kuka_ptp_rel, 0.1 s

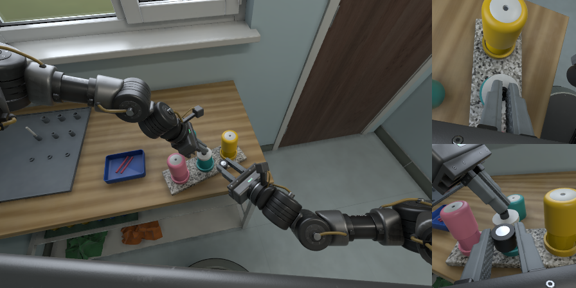R joints 38 32 -101 119 41 -32 -150, 444 -1 137, 68 69 -23, 71 -70 0, 27. L joints 87 30 -114 109 -34 -14 93, 511 72 125, 20 -49 -85, -92 -38 0, 7. Torso joints 787. Base. Camera 123 5 693, 58 4 -81, 6 -100 0

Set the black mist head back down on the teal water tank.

R: GRIP(0.4)
L: PTP_REL {A1 0.06, A2 0.06, A3 0.05, A4 0.06, A5 -0.03, A6 0.03, A7 0.03}
L: GRIP(23.6)
